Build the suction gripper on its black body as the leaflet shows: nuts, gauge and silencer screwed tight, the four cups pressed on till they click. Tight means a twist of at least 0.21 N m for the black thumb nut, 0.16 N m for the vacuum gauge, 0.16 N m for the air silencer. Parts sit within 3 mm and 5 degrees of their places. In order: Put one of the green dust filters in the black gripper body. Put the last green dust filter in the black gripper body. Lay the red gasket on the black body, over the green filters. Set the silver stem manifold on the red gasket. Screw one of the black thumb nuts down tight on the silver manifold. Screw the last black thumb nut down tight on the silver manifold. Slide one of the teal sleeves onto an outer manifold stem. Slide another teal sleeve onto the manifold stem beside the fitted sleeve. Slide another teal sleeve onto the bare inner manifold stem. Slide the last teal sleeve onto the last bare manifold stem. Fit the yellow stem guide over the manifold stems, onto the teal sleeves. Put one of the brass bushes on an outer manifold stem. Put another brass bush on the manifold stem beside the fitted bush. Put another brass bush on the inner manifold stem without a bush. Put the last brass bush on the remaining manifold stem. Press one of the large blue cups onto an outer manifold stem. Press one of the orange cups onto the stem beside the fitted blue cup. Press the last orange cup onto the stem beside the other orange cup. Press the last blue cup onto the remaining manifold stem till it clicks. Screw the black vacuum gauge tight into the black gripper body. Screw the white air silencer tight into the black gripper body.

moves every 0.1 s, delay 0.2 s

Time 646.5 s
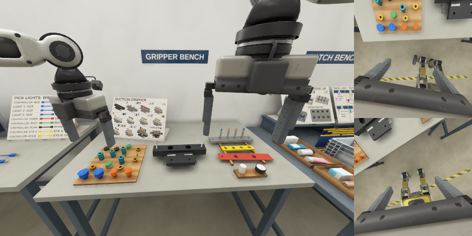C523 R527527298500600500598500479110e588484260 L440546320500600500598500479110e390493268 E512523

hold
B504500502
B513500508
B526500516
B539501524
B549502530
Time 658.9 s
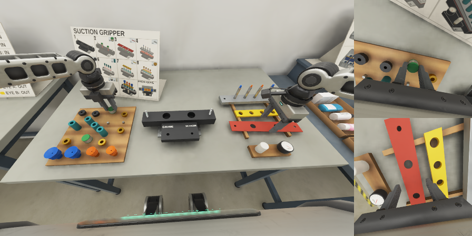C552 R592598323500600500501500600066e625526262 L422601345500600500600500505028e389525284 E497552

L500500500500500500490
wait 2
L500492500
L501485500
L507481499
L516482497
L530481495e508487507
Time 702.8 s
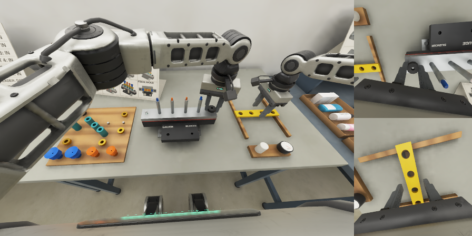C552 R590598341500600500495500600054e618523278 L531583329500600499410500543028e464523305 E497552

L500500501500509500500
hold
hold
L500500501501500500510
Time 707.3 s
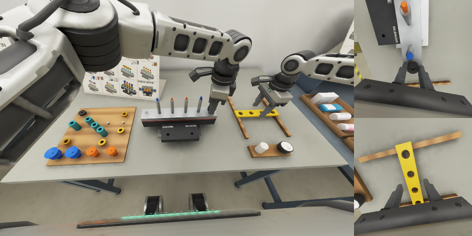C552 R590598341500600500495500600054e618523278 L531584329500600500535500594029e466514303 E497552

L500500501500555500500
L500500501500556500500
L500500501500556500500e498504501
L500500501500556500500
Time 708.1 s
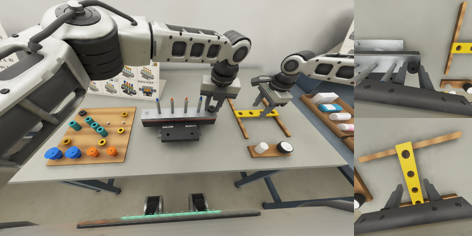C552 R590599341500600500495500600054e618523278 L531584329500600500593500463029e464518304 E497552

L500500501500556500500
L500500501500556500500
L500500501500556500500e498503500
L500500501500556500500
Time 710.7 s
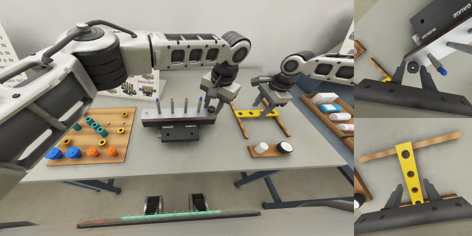C552 R590599341500600500495500600054e618523278 L531584329500600500428500570038e464524305 E497552

L500500500500465500500
L500500500500453500500e501498500
L500500500500447500500
L500500500500445500500e499495499
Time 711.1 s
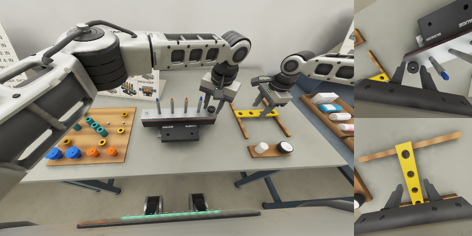C552 R590599341500600500495500600054e618523278 L531584329500600500408500540038e464524305 E497552

L500500500500444500500
L500499500500444500500
L500500500500444500500e501498500
L500501500500444500500
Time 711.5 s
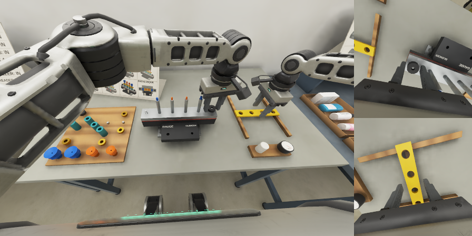C552 R590598341500600500495500600054e618523277 L531583329500600500408500460038e464522305 E497552

L500500500500445500500e499495499
L500500500500445500500
L500499500500444500500
L500500500500444500500e502497500
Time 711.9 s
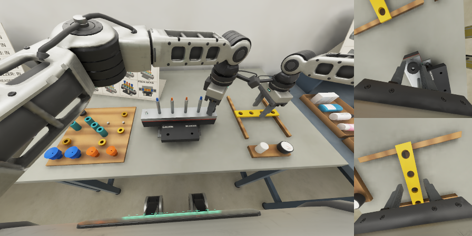C552 R590598341500600500495500600054e618523277 L531583329500600500468500405038e464520305 E497552

L500500500500444500500
L500500500500444500500e500495499
L500501500500445500500
L500500500500445500500e501495499
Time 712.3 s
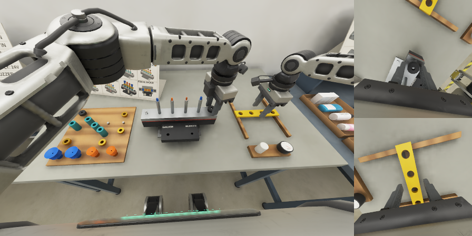C552 R590599341500600500495500600054e618523278 L531584329500600500549500413038e464520304 E497552

L500499500500444499500
L500500500500444499500
L500500500500444500500e501493498
L500500500500444500500
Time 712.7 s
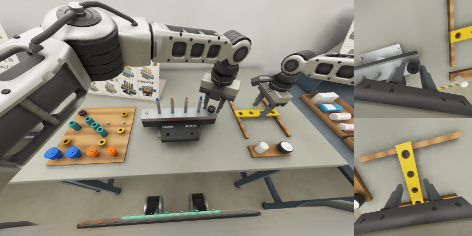C552 R590598341500600500495500600054e618523278 L531584329500600500597500477038e464518304 E497552

L500499500500444500500
L499500500499444500500e501495499
L500500500500445500500
L500500500500450500500
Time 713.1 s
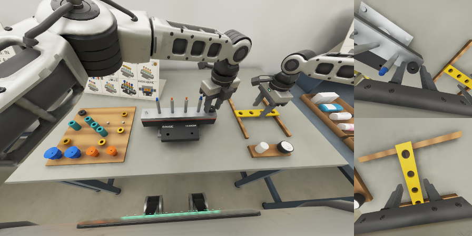C552 R590598341500600500495500600054e618523278 L531584329500600500582500557038e465515304 E497552

L500500500500457500500
L500500501500474500500e501495498
hold
L500500500500499500500
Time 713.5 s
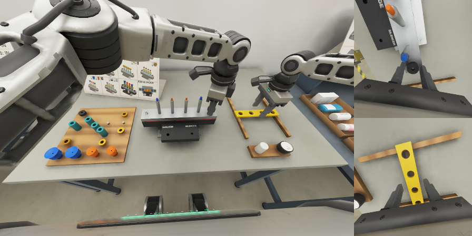C552 R590599341500600500495500600054e618523278 L531584329500600500527500596038e466514303 E497552

L500500499500500500481
hold
hold
hold
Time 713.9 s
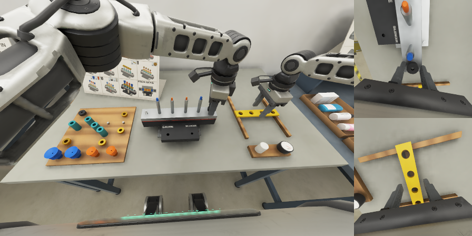C552 R590598341500600500495500600054e618523278 L531584329500600500524500597027e466513303 E497552

L500500500500503500500
L500500500500518500500
L500500500500535500500
L500500500500547500500
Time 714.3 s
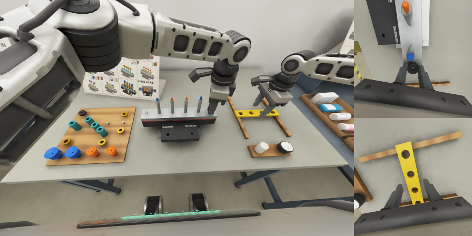C552 R590598341500600500495500600054e618523278 L531584329500600500529500596027e466514303 E497552

L500500500500553500500e498504501
L500500500500556500500
L500500500500556500500
L500500500500556500500e499504501
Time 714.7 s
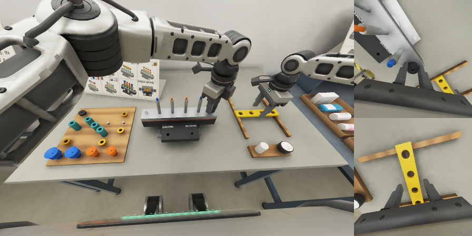C552 R590598341500600500495500600054e618523278 L531584329500600500585500553027e465516304 E497552

L500500500500556500500
L500500500500556500500
L500500500500556500500e500504501
L500500500500555500500
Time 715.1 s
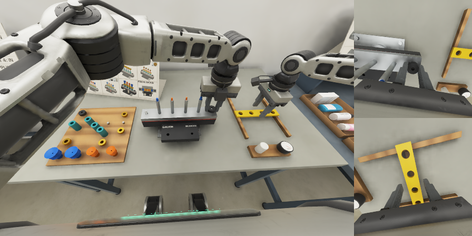C552 R590598341500600500495500600054e618523278 L531584329500600500596500473027e464519304 E497552

L500500500500555500500
L500500500500556500500e499501500
L500500500500556500500
L500500500500556500500
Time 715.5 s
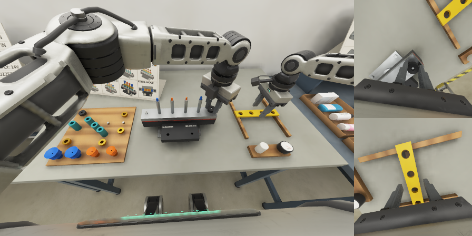C552 R590599341500600500495500600054e618523278 L531584329500600500545500411027e464520304 E497552

L499500500500556500500
L499500501500556500500e501502501
L499500501500556500500
L500500501500556500500
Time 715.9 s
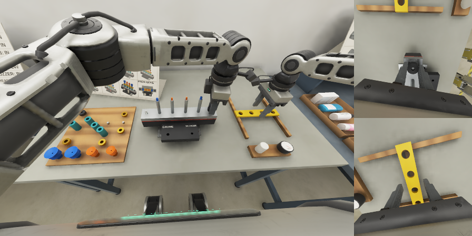C552 R589598341500600500495500600054e618523278 L531584329500600500464500407027e464522305 E497552

L500500501500556500500e501502500
L500500501500555500500
L500500501500555500500
L500500501500556500500e501502500
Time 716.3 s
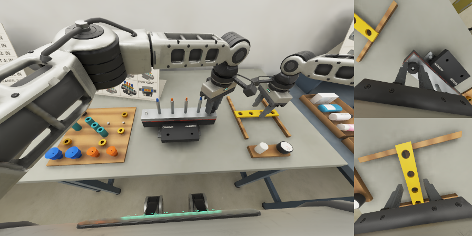C552 R590599341500600500495500600054e618523278 L531584329500600500407500464027e464523305 E497552

L500500501500555500500
L500500501501551500500
L500500501501543500500e499499500
L500500501500526500500
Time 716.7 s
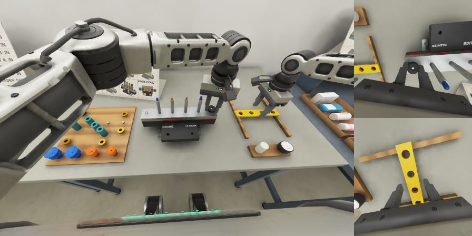C552 R590598341500600500495500600054e618523278 L531584329500600500410500543027e464524305 E497552

hold
hold
hold
L500500501500500500511
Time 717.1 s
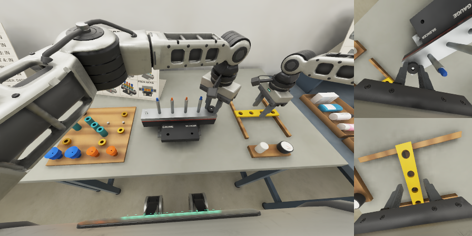C552 R590598341500600500495500600054e618523278 L531584329500600500428500570027e464524305 E497552

hold
hold
hold
L500500499500492500500
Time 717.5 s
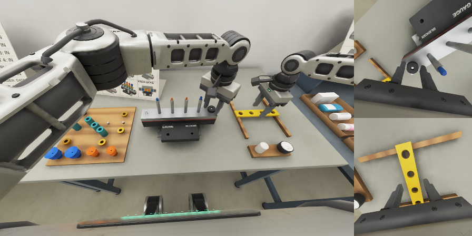C552 R590598341500600500495500600054e618523278 L531584329500600500428500570038e464524305 E497552

L500500499500477500500
L500500500500463500500
L500500500500452500500e501497500
L500500500500446500500
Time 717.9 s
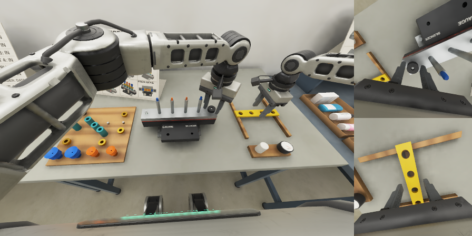C552 R590598341500600500495500600054e618523278 L531584329500600500410500545038e464524305 E497552

L500500500500445500500
L500500500500444500500e501498500
L500500500500444500500
L501500500500444500500e500495499
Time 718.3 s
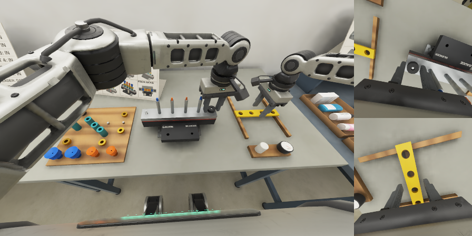C552 R590598341500600500495500600054e618523278 L531584329500600500406500465038e464523305 E497552

L500500500500444500500
L500500500500444500500
L500500500500445500500e500495499
L500500500500445500500
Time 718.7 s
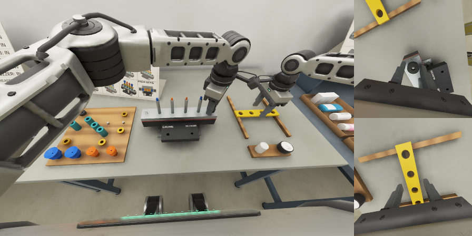C552 R590598341500600500495500600054e618523278 L531584329500600500463500407038e464522305 E497552

L500499500500444500500
L500500500499444500500
L500500500499444500500e500496499
L500500499500444500500
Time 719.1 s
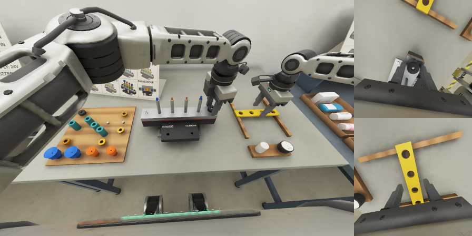C552 R590598341500600500495500600054e618523278 L531584329500600500544500410038e464520305 E497552

L500500500500444500500
L500500500500445500500e501495499
L500500500500445500500
L500500500500444500500
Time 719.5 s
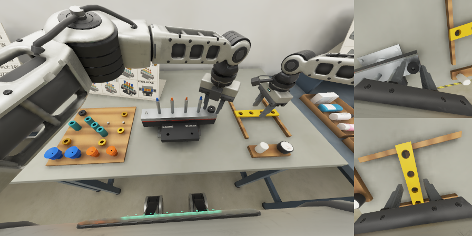C552 R590598341500600500495500600054e618523278 L531584329500600500596500472038e464518304 E497552

L500500500500444500500e502495499
L500500500500449500500
L500500500500456500500
L500500500500470500500e502496499
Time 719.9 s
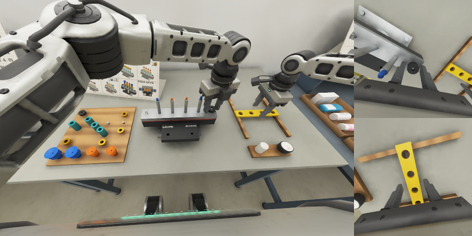C552 R590598341500600500495500600054e618523278 L531584329500600500587500550038e465516304 E497552

L500500500500486500500
L500500500
hold
L500500500500500500481
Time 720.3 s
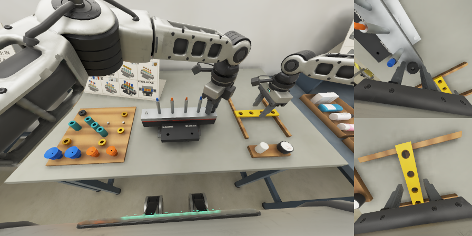C552 R590598341500600500495500600054e618523278 L531584329500600500569500572038e465515304 E497552

L500500500
hold
hold
L500500500500509500500
L500500500500523500500
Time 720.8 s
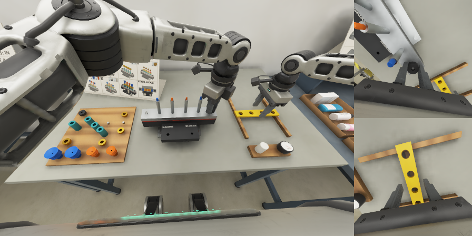C552 R590598341500600500495500600054e618523278 L531584329500600500569500572027e466515304 E497552

L500500500500537500500
L500500500500548500500e499504501
L500500500500554500500
L500500500500555500500e498502500
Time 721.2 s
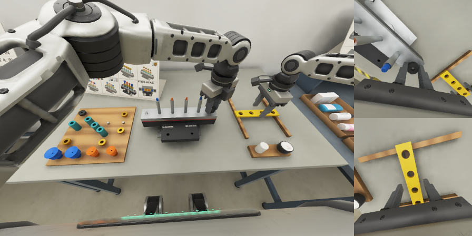C552 R590598341500600500495500600054e618523278 L531584329500600500592500539027e465517304 E497552

L500500500500555500500
L500500500500556500500
L500500500500556500500e499504501
L500500500500556500500
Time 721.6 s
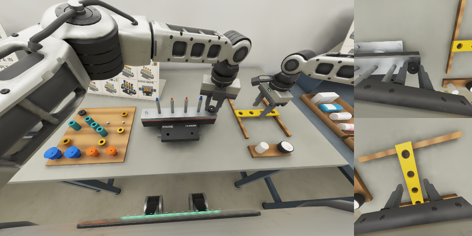C552 R590598341500600500495500600054e618523277 L531584329500600500591500459027e464519304 E497552

L500500500500556500500
L500500500500556500500e499501500
L500500500500556500500
L500500500500556500500
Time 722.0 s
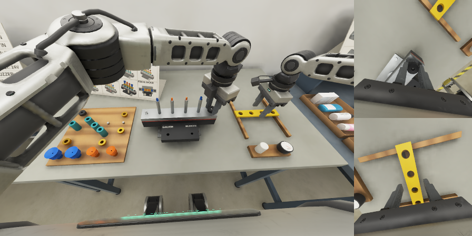C552 R590598341500600500495500600054e618523278 L531584329500600500530500405027e464520305 E497552

L500500500500556500500
L500500501500556500500e500501500
L500500501500556500500
L500500501500555500500
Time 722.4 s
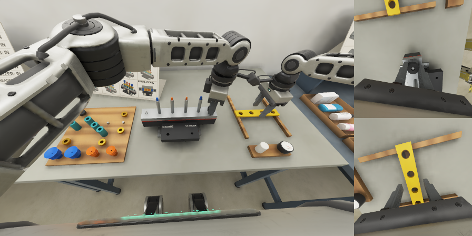C552 R590598341500600500495500600054e618523278 L531584329500600500449500414027e464522305 E497552

L500500501500555500500e500502500
L500500501500556500500
L500500501500556500500
L500500501500556500500e500502500
